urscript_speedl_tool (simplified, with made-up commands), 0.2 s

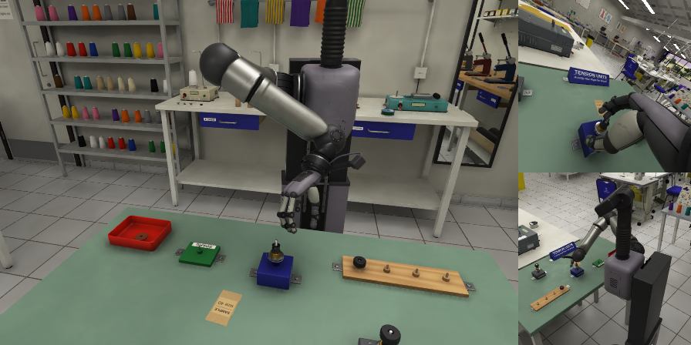R 90 370 547, 7 92 -38, -88 -12 -46, 40, tips 13 13 105, 20 66 105, 5 66 105, -8 34 55. Base. Camera 501, 0 42 91, 100 0 0

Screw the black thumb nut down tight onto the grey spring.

speedl(in_tool([0.029, -0.065, 0.019, 0.17, -0.12, -0.70]), a=5)
rq_move(141)
set_thumb([0.000, 0.000, 0.000])
set_index([0.000, -0.005, 0.000])
set_middle([0.000, -0.015, -0.002])
set_ring([0.000, 0.000, 0.000])
set_base([0.000, 0.000, 0.00])
